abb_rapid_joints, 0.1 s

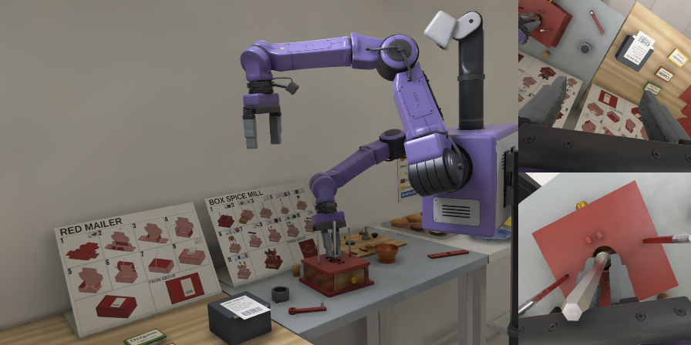R joints 94 7 70 82 96 76 -95, 428 88 95, -26 23 -94, 65 76 0, 18. L joints 164 -13 -33 84 54 -108 4, 467 356 466, 0 0 -100, 0 100 0, 94. Torso joints 829. Base. Camera -265 1341 568, 60 -79 -15, -80 -60 -7
T_ROB_R: MoveAbsJ [93.9,7.3,70.2,82.2,95.7,75.8,-95.2], vmax, fine, tool0;
T_ROB_R: g_MoveTo 17.6;
T_ROB_L: MoveAbsJ [164.0,-13.3,-33.1,84.1,54.4,-108.3,4.4], vmax, fine, tool0;
T_ROB_L: g_MoveTo 94.0;
Set_torso [828.6];
Set_base [0.0,0.0,0.0];

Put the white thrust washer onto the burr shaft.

T_ROB_R: g_MoveTo 32.6;
Set_base [0.1,0.0,0.0];
